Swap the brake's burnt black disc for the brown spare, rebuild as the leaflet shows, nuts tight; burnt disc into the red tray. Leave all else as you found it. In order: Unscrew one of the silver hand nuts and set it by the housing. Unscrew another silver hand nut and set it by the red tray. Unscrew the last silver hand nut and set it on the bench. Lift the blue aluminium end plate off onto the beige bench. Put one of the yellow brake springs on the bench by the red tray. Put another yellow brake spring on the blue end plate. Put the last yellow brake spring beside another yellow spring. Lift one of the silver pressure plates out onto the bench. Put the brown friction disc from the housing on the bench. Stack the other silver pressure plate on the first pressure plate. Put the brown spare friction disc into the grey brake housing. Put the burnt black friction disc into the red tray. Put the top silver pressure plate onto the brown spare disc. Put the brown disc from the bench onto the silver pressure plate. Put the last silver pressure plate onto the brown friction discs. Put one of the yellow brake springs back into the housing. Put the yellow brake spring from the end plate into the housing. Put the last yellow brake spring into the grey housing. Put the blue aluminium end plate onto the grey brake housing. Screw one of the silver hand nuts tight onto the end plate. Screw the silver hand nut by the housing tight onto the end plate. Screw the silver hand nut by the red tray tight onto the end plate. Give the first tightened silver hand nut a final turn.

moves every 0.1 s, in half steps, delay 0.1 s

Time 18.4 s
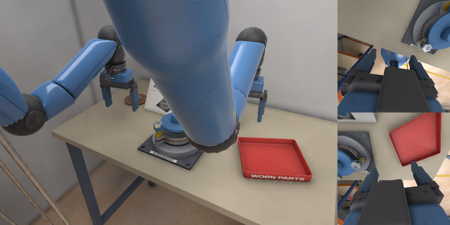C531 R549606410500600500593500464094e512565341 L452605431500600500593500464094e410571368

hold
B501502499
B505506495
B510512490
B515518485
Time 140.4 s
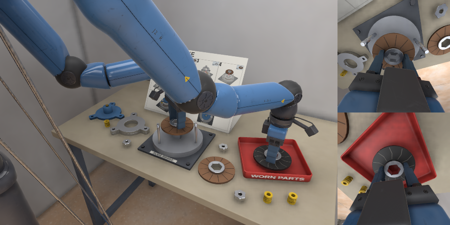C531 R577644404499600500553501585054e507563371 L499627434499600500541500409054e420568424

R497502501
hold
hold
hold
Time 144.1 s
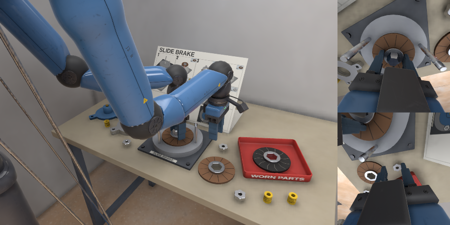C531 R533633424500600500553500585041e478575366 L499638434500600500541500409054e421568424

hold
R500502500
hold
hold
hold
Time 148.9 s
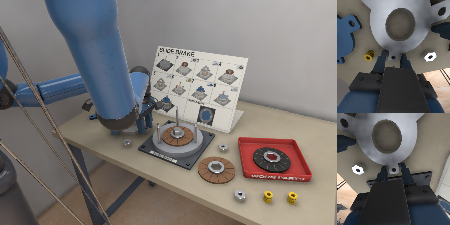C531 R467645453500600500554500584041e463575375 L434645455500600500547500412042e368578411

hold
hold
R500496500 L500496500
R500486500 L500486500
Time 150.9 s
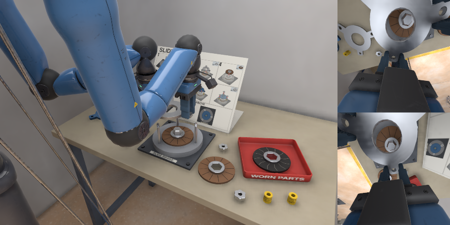C531 R510614427499600500553500585028e469577362 L478614429499600499547500412028e400576421

R524512484 L524510484
R511508493 L510506492
L501502498
R500500500
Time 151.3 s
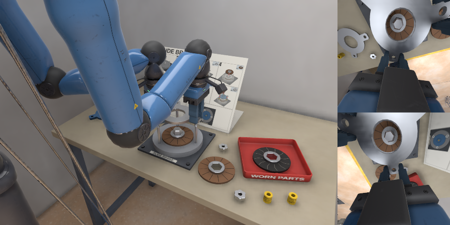C531 R515616424499600500553501585028e470577361 L483616425499600499547500412028e405575420

hold
hold
R500498500
hold
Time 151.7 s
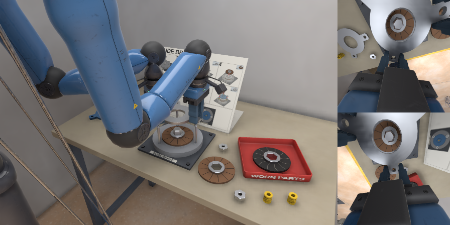C531 R515617424499600500553501585028e470577361 L482617426500600499547499412028e405575420

hold
R498502499 L497500501
R498506499 L497504501
R498510499 L497508501
R500512500 L500510500
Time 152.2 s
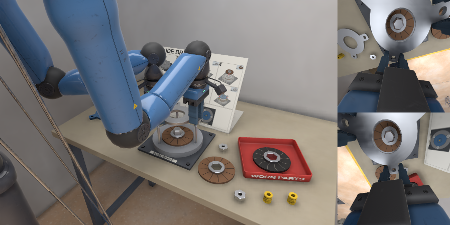C531 R515618424499600500553501585028e470577361 L482618426500600499547499412028e404575420

R500522500 L500520500
R498532499501502498500 L498530499
R498542499 L498540499
R500548500 L500544500
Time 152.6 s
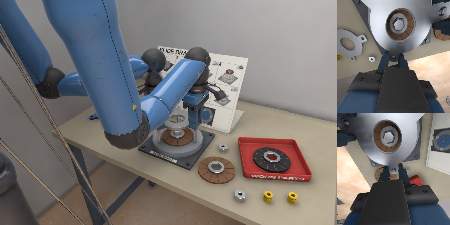C531 R515623424499600500553501585028e469577360 L482623426500600499547499412028e403575420

R500548500 L500546500
R500544500 L500542500
R500534500 L498532499
R500524500 L498520499
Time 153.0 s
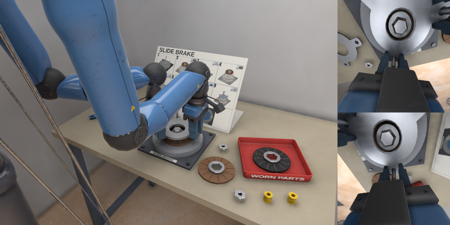C531 R515634424499600500553501585028e469578359 L482634426500600499547499412028e403575420

R500512500502504497500 L498510499
R500506500 L500502500501500498500
L498498499
hold
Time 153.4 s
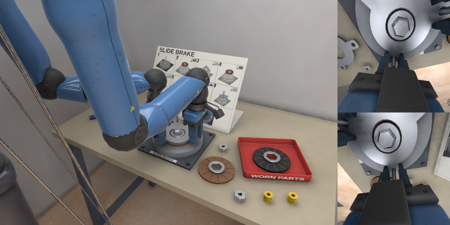C531 R515638424500600500554500584028e468578359 L482638426500600500547500412028e403575420

R500500500499502497500
hold
R500502500498500499513 L498500499500498500513
hold
hold
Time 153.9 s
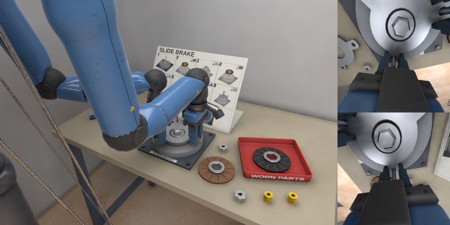C531 R515638424500600500553500584028e469578359 L482638426499600500547500412028e403575420

hold
hold
L500500500
R498496499 L500498500
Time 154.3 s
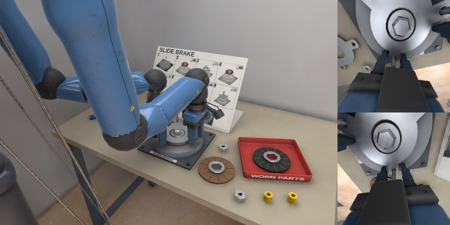C531 R515638424500600500554500584041e469578359 L482638426500600500547500412041e403575420

R500486500 L500486500
R500472500500500500526 L500470500
R500460500 L500460500
R498452499 L500452500
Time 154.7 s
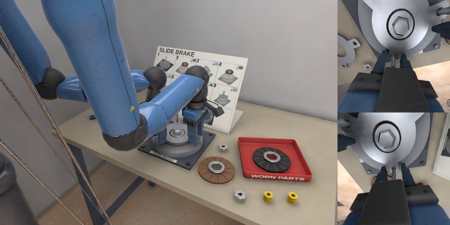C531 R515635424500600500554500584041e469578359 L482635426500600500547500412041e403575420

R500448500 L500448500
R500446500 L498446499
R500448500 L500448500
R502452497 L499454502
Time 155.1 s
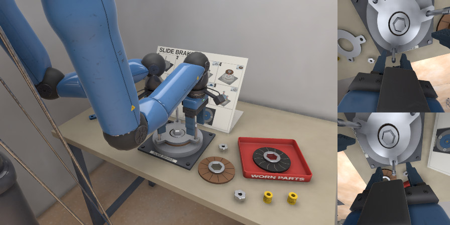C531 R515624424500600500554500584067e469578360 L482624426500600500547500412041e403575420

R508460484 L486464508
R516470467 L470474517500502500500
R527488442 L446488532
R540506419 L425502545
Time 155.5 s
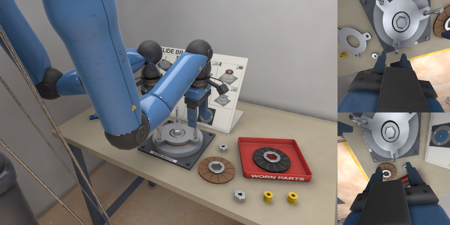C531 R517615421500600500554500584067e469578360 L479615428500600500547500412041e402575420

R544530407500500500500 L408520553
R545552410 L399536559
R535570430 L397548563
R522576457 L400556562
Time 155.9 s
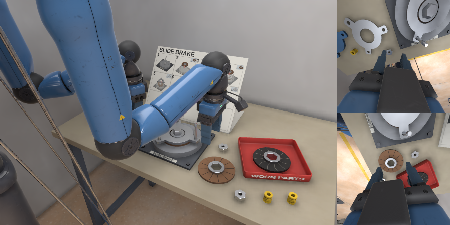C531 R525619404500600500554500584067e465578352 L463618437500600500547500412041e384578420

R510572480 L404560558
R503562495 L416560551
R501538498 L439554537
R500514500 L462544523
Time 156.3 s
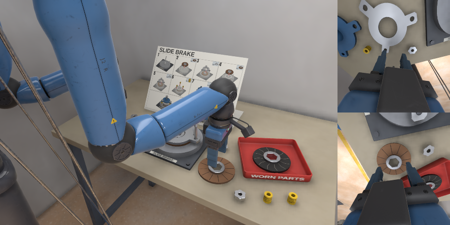C531 R529637396500600500554500584067e463578351 L439632452500600499547499412041e369578413

L481526512
L495510504
hold
hold
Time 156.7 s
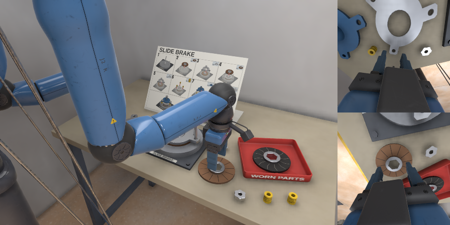C531 R529638396500600500554500584067e463578350 L434638455500600500547500412041e367578411

R500500500 L500502500
hold
hold
hold
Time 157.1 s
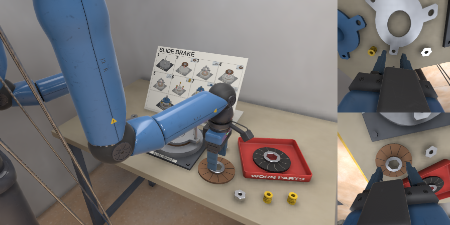C531 R529639396500600500554500584067e463578350 L434638455500600500547500412041e367578411

R500508500
R500518500
R500526500
R501530498
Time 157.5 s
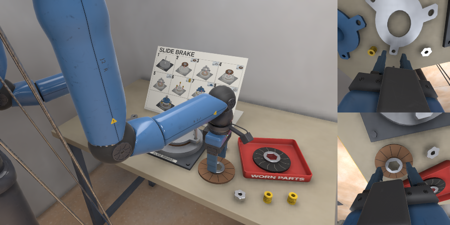C531 R529641396500600500554500584067e463578350 L434638455500600500547500412041e367578411

R501524498
R500514500
R500506500
hold
